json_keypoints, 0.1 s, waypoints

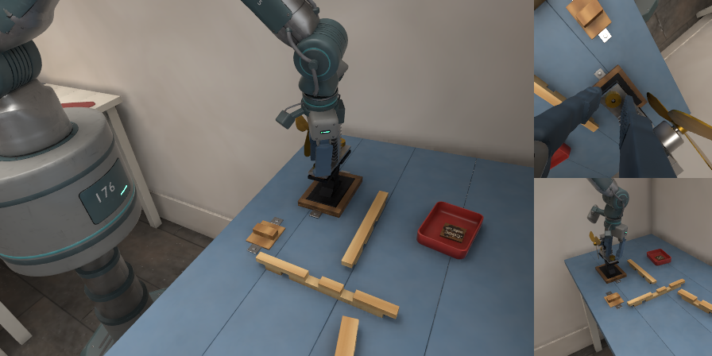R 631 123 931, -8 23 -97, -29 93 24, 34. Base. Camera 733 -509 1340, -28 77 -58, 96 25 -12
{"arm": {"points": [640.6, 95.9, 1047.9, 638.4, 97.8, 924.9, 622.8, 148.2, 938.0]}, "base": [0.0, 0.0, 0.000]}

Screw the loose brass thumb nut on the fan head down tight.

{"arm": {"points": [645.9, 98.9, 1047.8, 644.1, 101.0, 924.8, 606.5, 138.1, 938.0]}, "base": [0.9, 0.1, 0.000]}
